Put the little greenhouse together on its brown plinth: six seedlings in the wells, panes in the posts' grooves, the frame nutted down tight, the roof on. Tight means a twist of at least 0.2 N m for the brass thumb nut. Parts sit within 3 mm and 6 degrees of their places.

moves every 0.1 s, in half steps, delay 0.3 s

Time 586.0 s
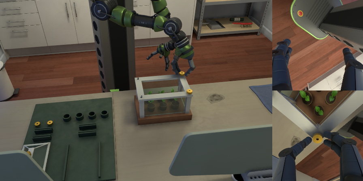C539 R551678504500600499416500554029t500476645i512522646m488522646e458609546 L530734613469594514414466538126t500575645i512426647m488426647e525612616

hold
hold
R496500501
R494500501
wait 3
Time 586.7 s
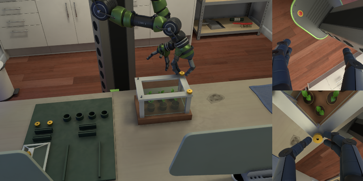C539 R551678504500600499416500554029t500476645i512522646m488522646e457610547 L530734613469594514414466538126t500575645i512426647m488426647e525612616

R498500500500502500500t500503500i500497500m500497500
R498502500500504500500t500510500i500490500m500490500
R498502500500510500500t500503499i500498499m500498499
R498500500500520500500t500505498i500497499m500497499
R496500501500550500500t500507496i500496497m500496497
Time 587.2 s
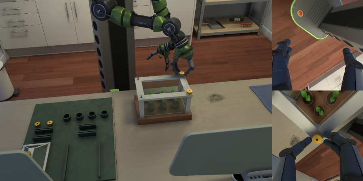C539 R551678504500600500416500555024t500479645i512520647m488520647e457610547 L530734613469594514414466538126t500575645i512426647m488426647e525612616

R496500501500584500500i500495498m500495498
R498498500500612500500t500508497i500494498m500493498
R499498502498626500500i500495499m500494499
R500496500498632500500m500495499
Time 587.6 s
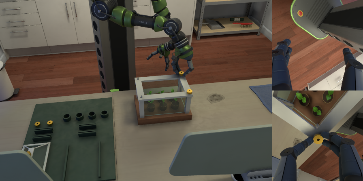C539 R551678504500600500433499574017t500482644i512516645m488517645e459609547 L530734613469594514414466538126t500575645i512426647m488426647e525612616

R500498500498634500500
R500498500498634500500t500508498
R498496500498634500500
R499496502499634502500
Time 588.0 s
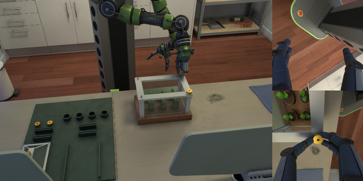C539 R551678504500600501501499600016t500482644i512516645m488516645e470606545 L530734613469594514414466538126t500575645i512426647m488426647e525612616

R497498503500634502500
R496498501500634502500
R496498501500634502500
R496496501502634501500
